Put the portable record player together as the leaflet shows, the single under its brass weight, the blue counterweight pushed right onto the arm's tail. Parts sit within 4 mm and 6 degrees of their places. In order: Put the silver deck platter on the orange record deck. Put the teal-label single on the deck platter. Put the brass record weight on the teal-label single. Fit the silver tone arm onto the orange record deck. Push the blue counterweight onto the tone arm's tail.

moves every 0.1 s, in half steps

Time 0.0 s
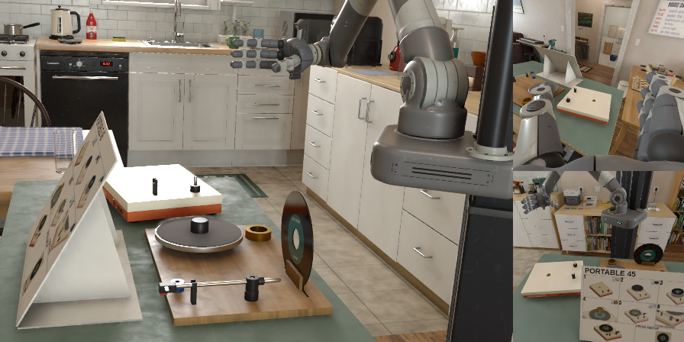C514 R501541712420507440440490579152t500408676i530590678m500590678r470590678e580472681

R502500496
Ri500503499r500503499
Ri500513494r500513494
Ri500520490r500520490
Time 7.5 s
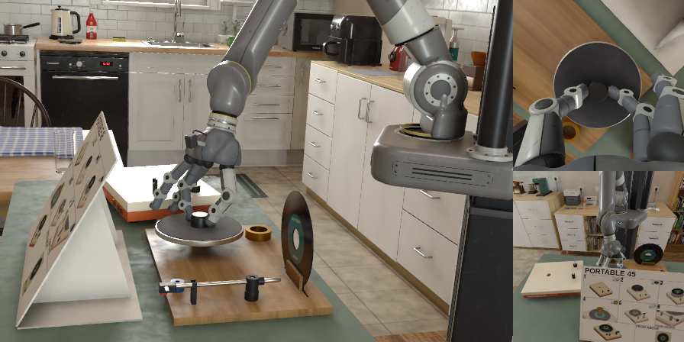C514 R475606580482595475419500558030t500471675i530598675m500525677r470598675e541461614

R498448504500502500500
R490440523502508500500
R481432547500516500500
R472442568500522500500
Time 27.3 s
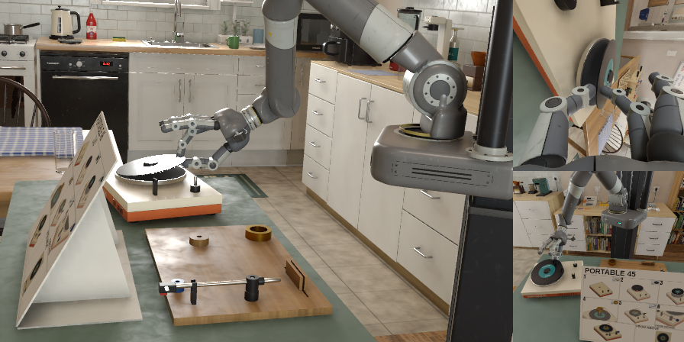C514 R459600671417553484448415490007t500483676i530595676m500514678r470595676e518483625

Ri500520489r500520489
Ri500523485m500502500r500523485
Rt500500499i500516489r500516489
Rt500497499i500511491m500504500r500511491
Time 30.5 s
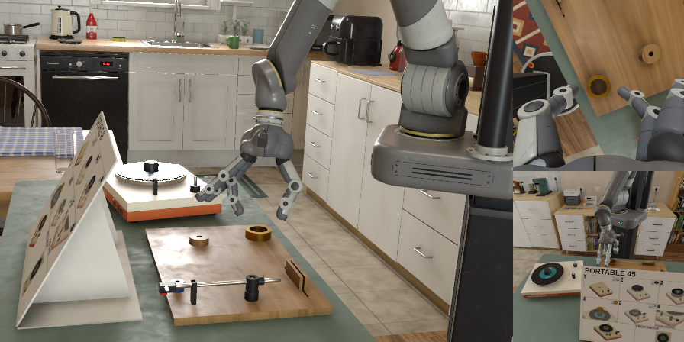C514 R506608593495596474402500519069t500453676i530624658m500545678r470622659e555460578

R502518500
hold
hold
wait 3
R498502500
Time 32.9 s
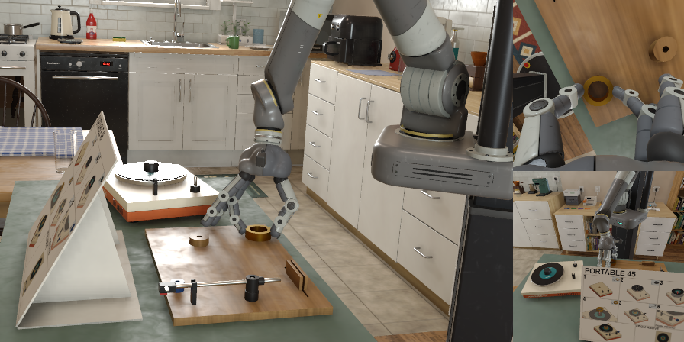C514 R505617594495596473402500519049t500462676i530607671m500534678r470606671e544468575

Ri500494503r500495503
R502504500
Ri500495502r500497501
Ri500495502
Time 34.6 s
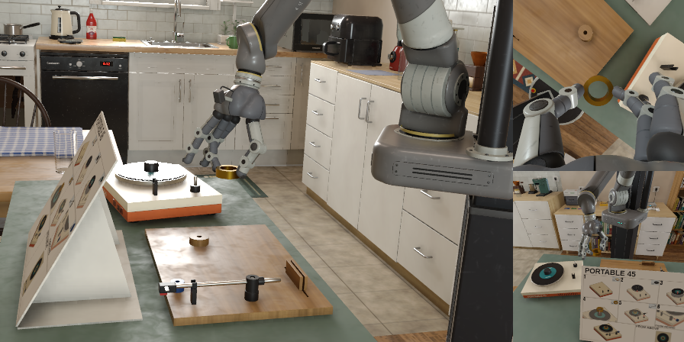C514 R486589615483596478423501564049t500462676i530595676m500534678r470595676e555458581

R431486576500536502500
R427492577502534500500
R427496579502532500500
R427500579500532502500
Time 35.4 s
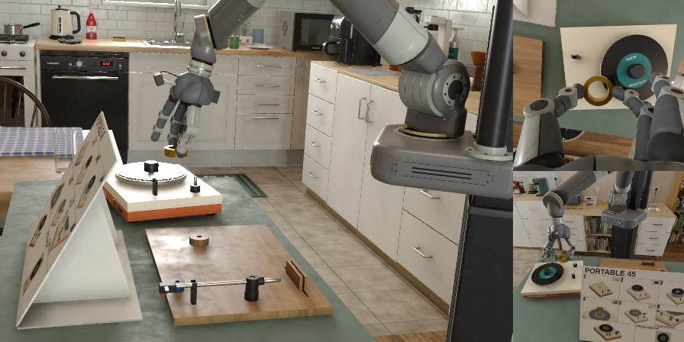C514 R453588651475596490466501594049t500462676i530595676m500534678r470595676e526479585

R433506568502532502500
R436512566502528502500
R440520562502520502500
R457522543502512504500
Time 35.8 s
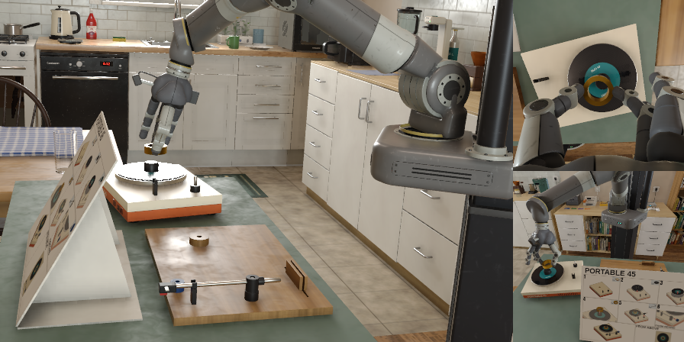C514 R439592666474596495484501599049t500462676i530595676m500534678r470595676e514491593

R483524517
R500518498
R502508494
hold
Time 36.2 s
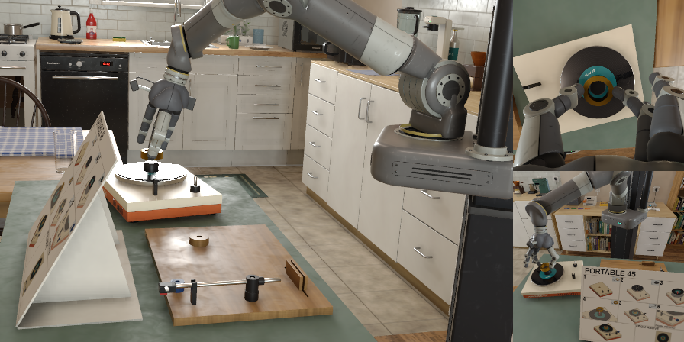C514 R438595667472596495485500599049t500462676i530595676m500534678r470595676e512494595

hold
hold
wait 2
R502496496
hold
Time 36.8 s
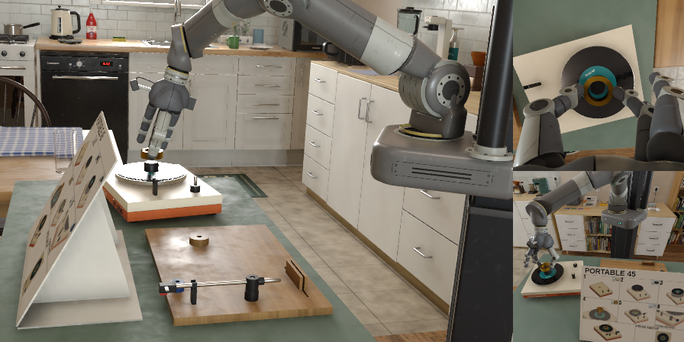C514 R438595667472596495485500599049t500462676i530595676m500534678r470595676e512494595

R502498496
hold
hold
R500508496500498498500
R500518496
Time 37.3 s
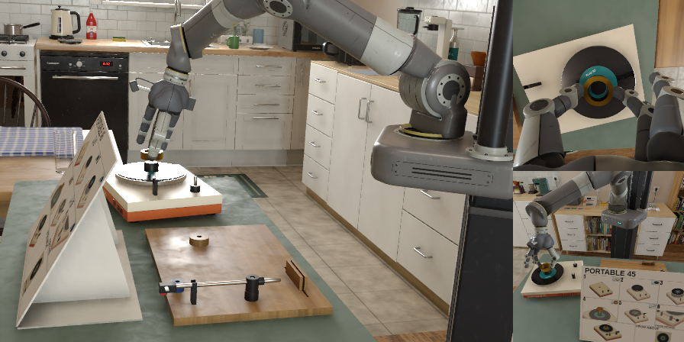C514 R438596667473596495484501599049t500462676i530595676m500534678r470595676e512494595

R500522498e490518499
R500522498
R500520496
R502520498
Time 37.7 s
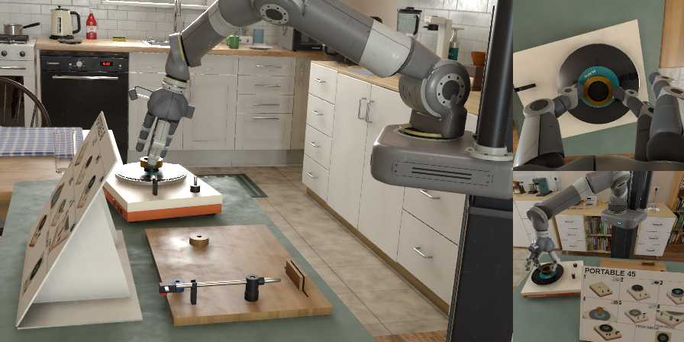C514 R438601667473596495484501599049t500462676i530595676m500534678r470595676e510498595

R502518496
R502514496
hold
R502502498
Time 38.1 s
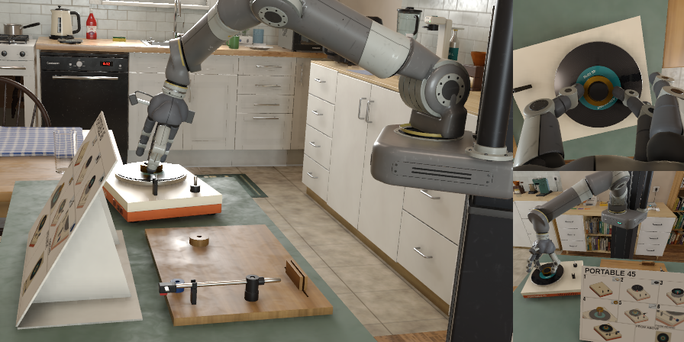C514 R438603667473596495484500599049t500463676i530595676m500534678r470595676e509499595

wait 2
Rt500512497m500482496
Rt500504499m500494499
Rt500499500m500501500
Rt500498500m500502500
Rt500497500m500503500
Rt500496500m500503500
hold
Ri500511494m500502500r500511494
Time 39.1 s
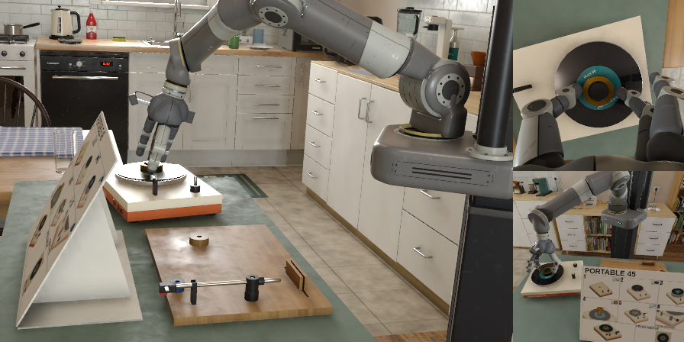C514 R438603667473596495484501599058t500458676i530595676m500539678r470595676e509499595

R502498498t500496500i500519490m500504500r500517491
R502482498t500495500i500520488m500506500r500517490
R500466498t500495500i500516489r500516489
R500464496i500506495r500514490
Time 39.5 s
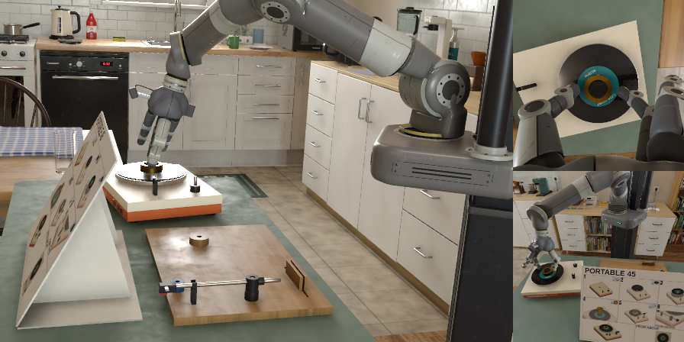C514 R438598667473596495484500599067t500454676i530615666m500544678r470616664e510497595

R502472496i500506495r500511492
R502484498r500506495
Ri500506495r500502498
Rr500501498
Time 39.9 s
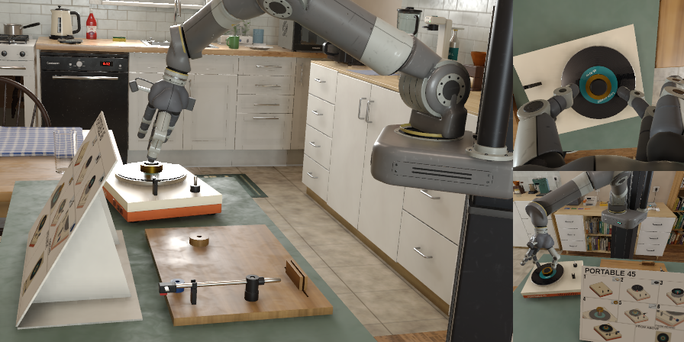C514 R438595667473596495484501599069t500453676i530617664m500545678r470622660e512495595

Rr500504496
Ri500505496r500503497
Ri500505496r500503497e507482516
Ri500505496r500503497e514464533
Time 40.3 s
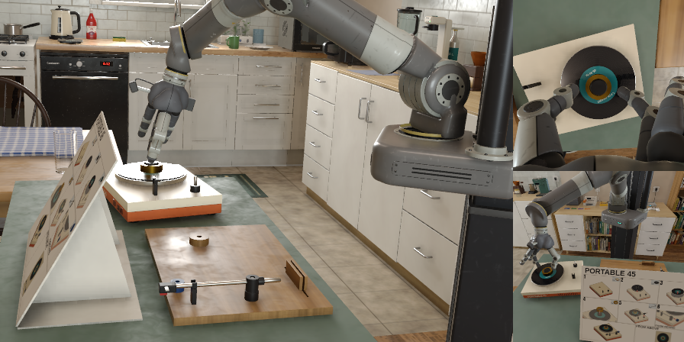C514 R438596667473596495484500599069t500453676i530621661m500545678r470621661e512493596

Ri500504496r500503497e519458541
Rr500503497e519460543
Ri500503497r500503497e519464543
Ri500505496r500503497e519468543
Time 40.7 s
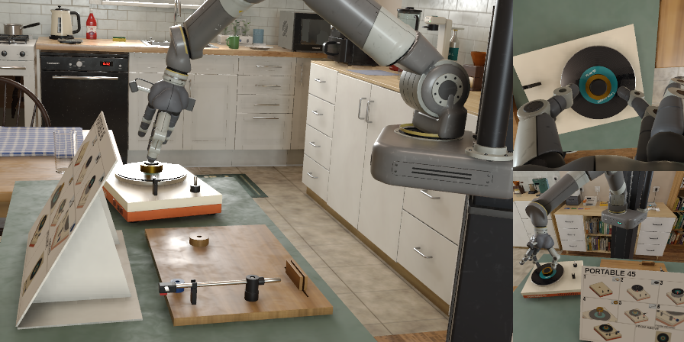C514 R438596667473596495484501599069t500453676i530621660m500545678r470618663e517484605

Rr500506494e517472543
Ri500503497e517474543
Rr500507494e517476543
Re517480543
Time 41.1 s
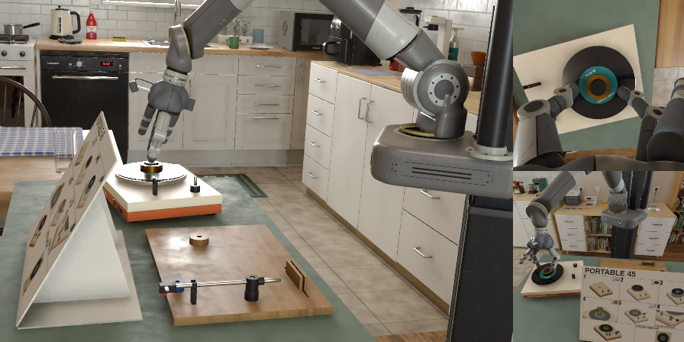C514 R438596667473596495484500599069t500453676i530625657m500545678r470621661e521478614

Rr500503497e517482541
Rr500503497e517484541
Re517486541
Rr500505496e514490535
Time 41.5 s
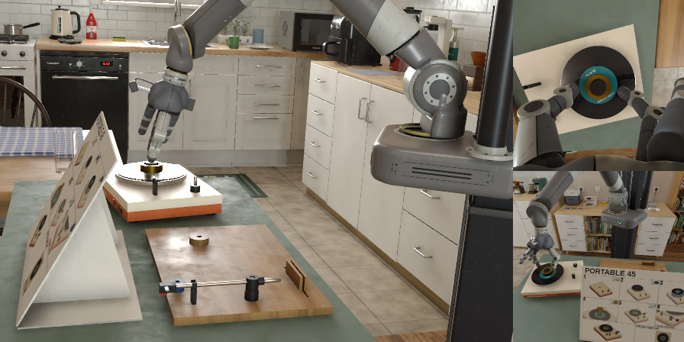C514 R438596667473596495484500599069t500453676i530625657m500545678r470621660e525475623

hold
Rr500503497
hold
hold
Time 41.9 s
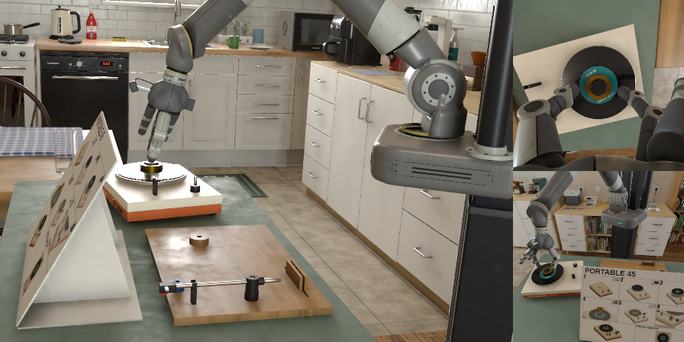C514 R438596667473596495484500599069t500453676i530625657m500545678r470625657e526474625

R510488477t500502500m500498500
R521474453500498500500t500510500m500490500
R533472426t500512500m500488500
R540482410t500512500m500488500
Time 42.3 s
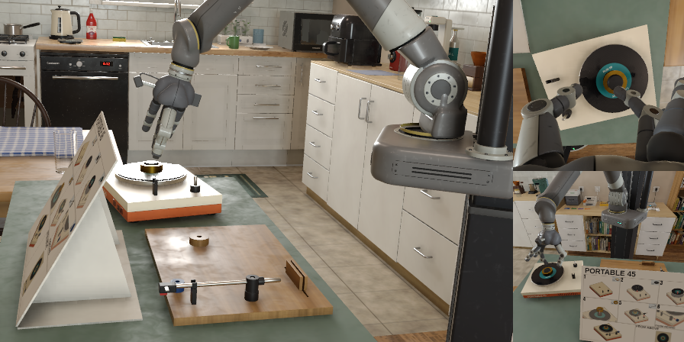C514 R443591655473596495483500599052t500461676i530625657m500536678r470625657e531468620

R540490402t500503500m500499500
R540492400500498500500t500504499i500498502m500493498r500498502
R542494403t500503500i500500501m500497500r500500501
R544496403500498500500t500504500m500496500
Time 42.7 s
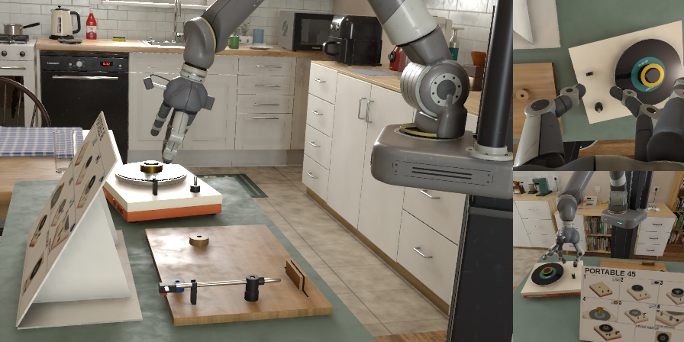C514 R452589634472596495483500598042t500465675i530625657m500530677r470625657e541460610

R542498403500496500500t500504501m500498501
R542498403500496500500t500503500m500496500
R542498401t500508498i500497502m500486496r500497502
R542500401500498500500t500503499i500501499m500496499r500501499
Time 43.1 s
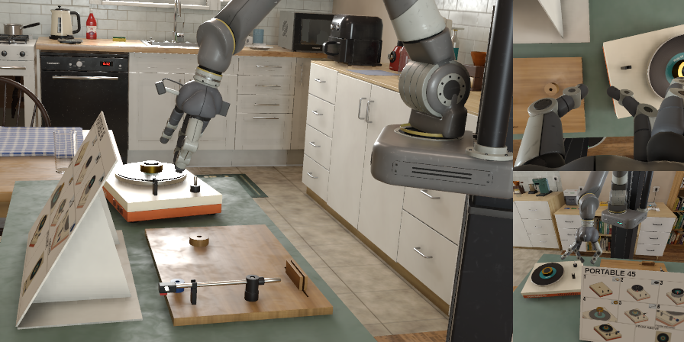C514 R461588612472596494481500598028t500471675i530621661m500522676r470621661e551455602

R542500401t500500501i500503497m500503501r500503497
R542500403500498500500t500498501i500505496r500505496
R542502403t500498501i500505496r500505496
R542504405500498500500i500503497
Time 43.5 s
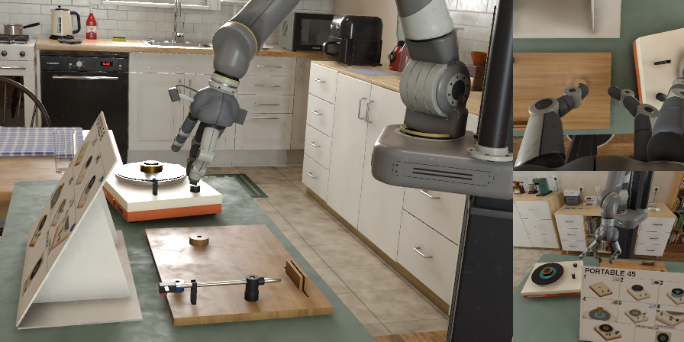C514 R471588590471596495480499598035t500470676i530624658m500528678r470624658e559452595

R542502405i500501499r500501499
R542504403498498500500i500501499r500501499
R542504403498496500500i500503497
R542506405i500503497
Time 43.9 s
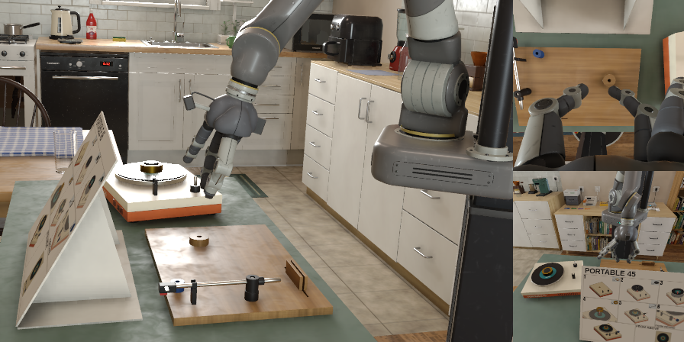C514 R480588569471596493478500598035t500470676i530623659m500528678r470623658e567452588

R542506403500498500500
R540508402
R540510404500496502500
R542512405
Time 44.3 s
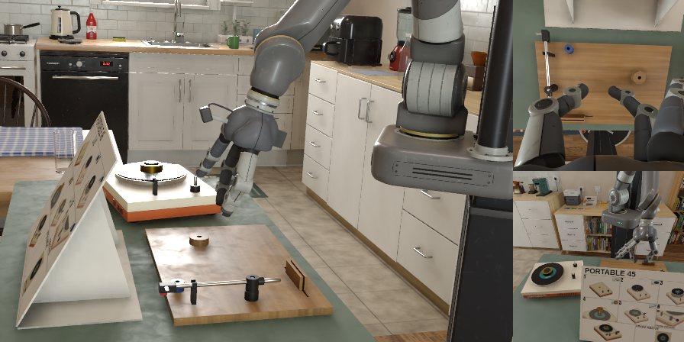C514 R489590547470595493476500597035t500470676i530623659m500528678r470623658e573453578

R542514405
R542516403500498500500
R542524405
R538530410498498500500
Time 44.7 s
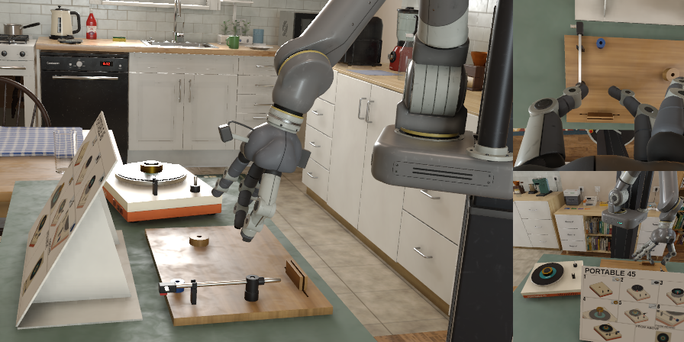C514 R499594526470595493475499597035t500470676i530623659m500528678r470623658e579457566

R531542428
R523550447
R512544473
R505532492
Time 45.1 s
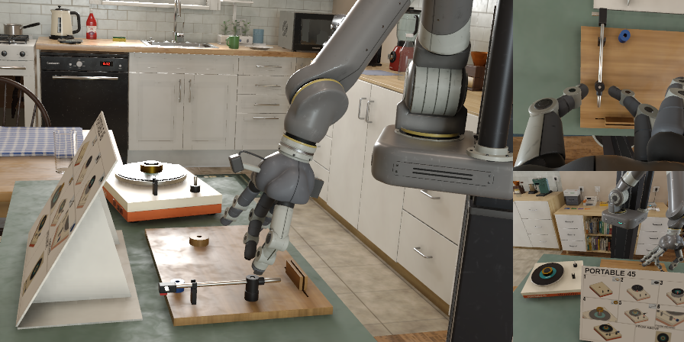C514 R503603516471595493475499597035t500470676i530623659m500528678r470623658e580464556

R500516500
hold
R500502500
hold
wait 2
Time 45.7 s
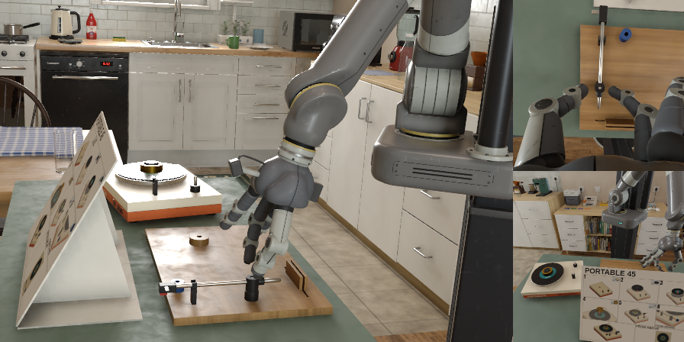C514 R503604516471595492475500597035t500470676i530623659m500528678r470623658e578465555

R500502502
R500504502
hold
hold
hold
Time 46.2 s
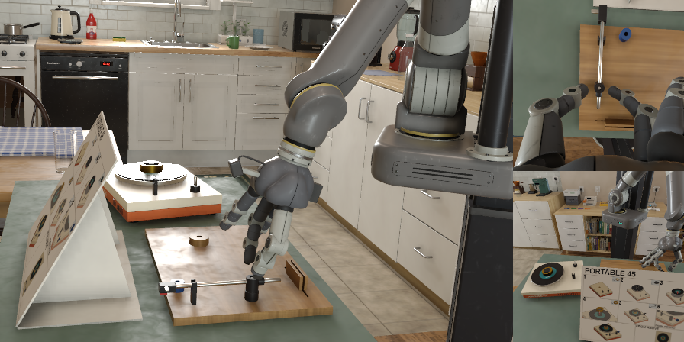C514 R502605516471595492475500597035t500470676i530623659m500528678r470623658e578465555

R500516502500498502500
R500530504t500504500i500502498m500496500
R500532502t500512500m500488500
R500526502t500512500
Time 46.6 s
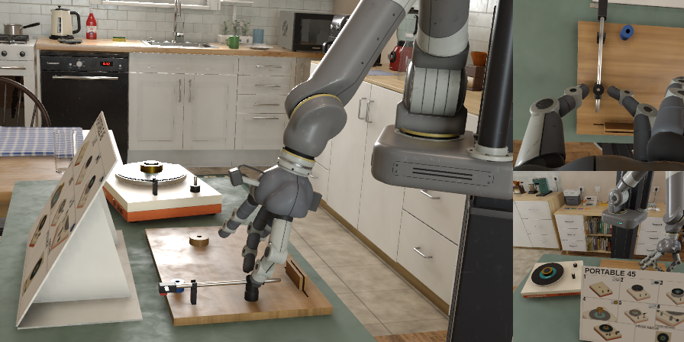C514 R502609517470595492474500597028t500473676i530622660m500524678r470623658e576467553

R500522502t500503499m500496499r500501499
R500520500t500510496i500500499m500484493r500499501
R500514500t500520491i500497502m500469485r500496504
Rt500527488i500494505m500461479r500492506
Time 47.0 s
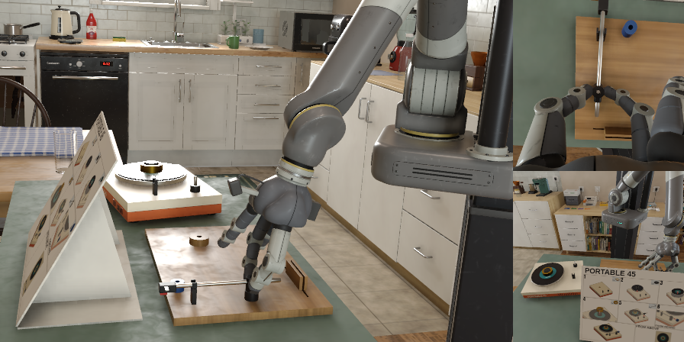C514 R502613517470595492474500597016t500479675i530618663m500518677r470621660e575468552

Rt500526488i500494504r500491507
Ri500495503r500492506
R500506500i500496503r500492505
Rr500492505
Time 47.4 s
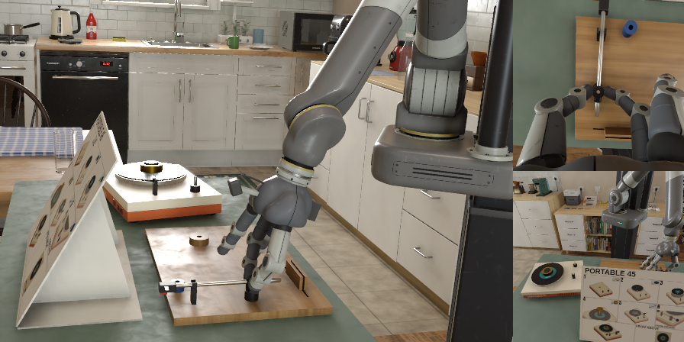C514 R502613517470595492474500597015t500479675i530606671m500518676r470611668e575469552

Ri500502499r500492505
Rr500492505
R502502500
R502492500
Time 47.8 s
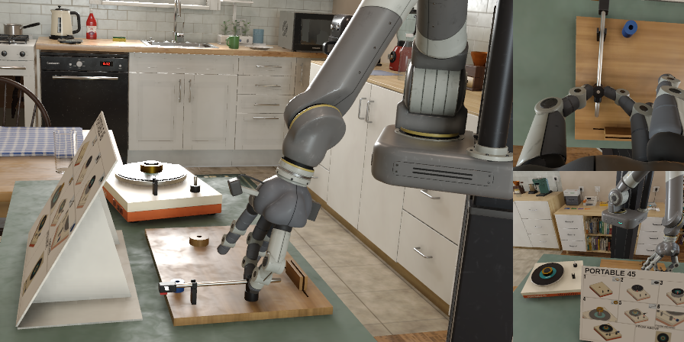C514 R502613517470595492474500596015t500480675i530608670m500518677r470602674e575468552

R500478500
R500464500
R500460506
R492462534
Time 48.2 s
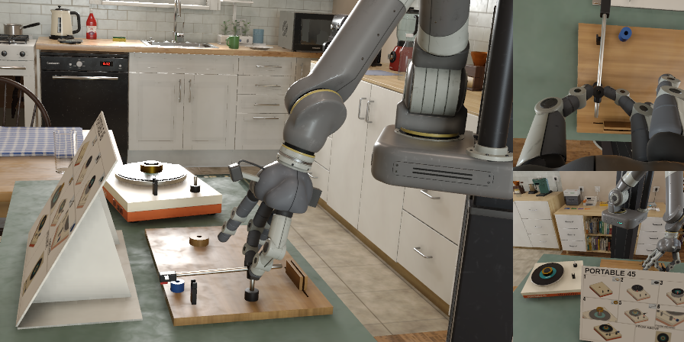C514 R502606518470595492474500596015t500480675i530608670m500518677r470600674e578465555

R480462567500498502500
R470468586500496502500
R466476592
R458482589500496500500
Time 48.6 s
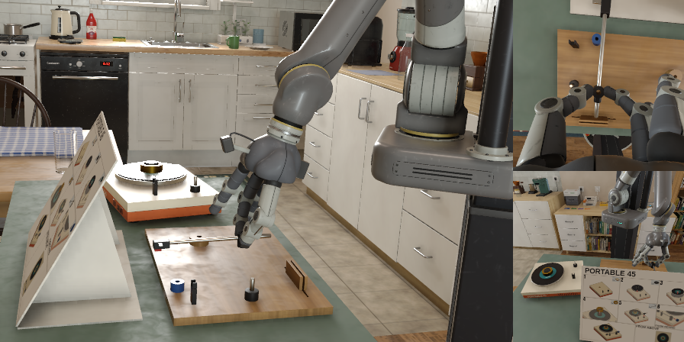C514 R496598535469595491472500596015t500480675i530608670m500518677r470600674e574457569

R452486587500494502500
R450488585500494502500
R451490581500496502500
R451492581500496502500
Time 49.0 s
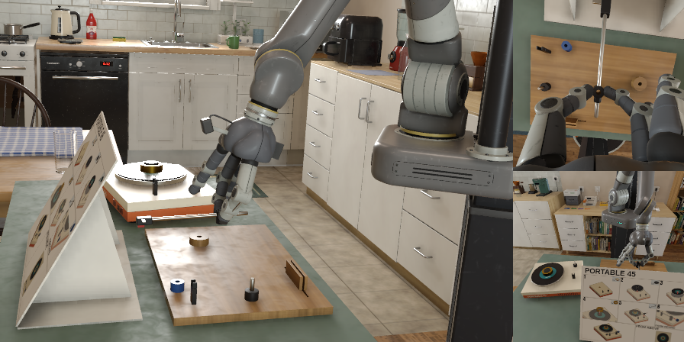C514 R486595554468594489468500595015t500480675i530608670m500518677r470600674e566454582

R455492583500496502500e475494546
R460492588500496502500e481496545
R466494590e481496551
R470494594500498502500e482494555
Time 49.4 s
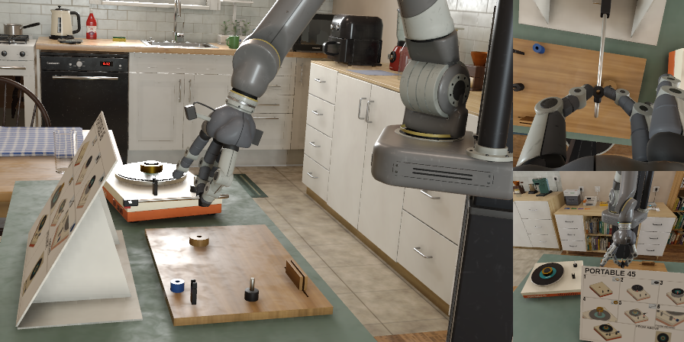C514 R476593574468594488465500594015t500480675i530608670m500518677r470600674e561452593

R474494597500496502500e486494557
R480494597500496502500e490496557
R486494599500496502500e495496554
R494494600500496502500
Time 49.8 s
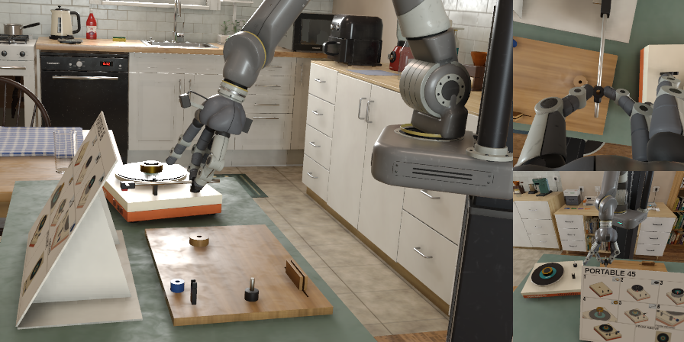C514 R472591596467593487462500593015t500480675i530608670m500518677r470600674e558451606

R498494600500494502500
R502496600500494502500
R502496600500494502500
R496498600500494502500
